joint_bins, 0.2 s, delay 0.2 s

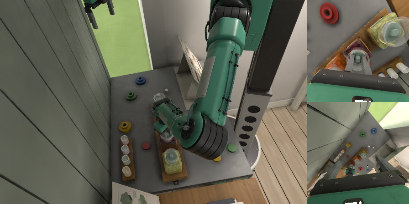R joints 120 -13 -110 57 129 -86 75, 594 187 613, 0 0 -100, -20 -98 0, 110. L joints 3 79 -55 123 46 -58 28, 288 411 140, 0 1 -100, 42 91 1, 23. Torso joints 891. Base. Camera 63 951 1062, 29 -59 -75, -95 -30 -13

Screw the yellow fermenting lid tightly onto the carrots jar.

128 128 128 128 128 128 128 255 135 130 135 134 140 118 138 53 128 128 128 128
